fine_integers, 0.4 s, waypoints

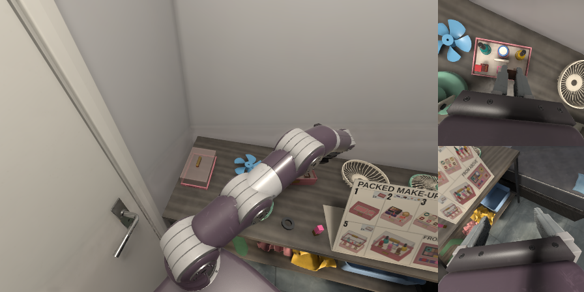R 212 -426 262, 71 -27 -65, -35 -94 0, 94. L 669 124 172, 33 31 -89, 66 -75 -2, 18. Base. Head 42 46. Camera 2 52 809, 52 46 -72, 66 -75 0
21181,-42587,26173,26751,-4840,12397,9400,66911,12377,17151,-27070,-10147,-6413,1781,0,0,0,7259,8029

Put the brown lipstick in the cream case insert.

21105,-42489,26218,26741,-4832,12417,9400,68155,9469,16351,-27105,-10181,-6497,0,-32,56,1,7251,8030
